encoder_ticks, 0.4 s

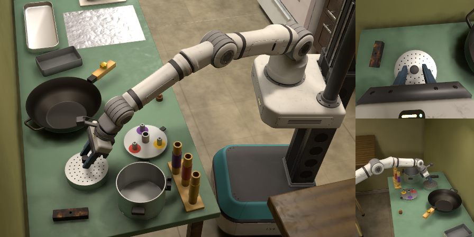R joints -33 67 41 -14 43 -153, 797 440 77, 51 13 -85, 25 -97 0, 39. Torso joints 511. Camera 600 1373 1250, -6 -69 -72, -100 4 5
1668,2811,2509,1884,2538,305,39,511

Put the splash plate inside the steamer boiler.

1668,2812,2508,1885,2539,305,0,511
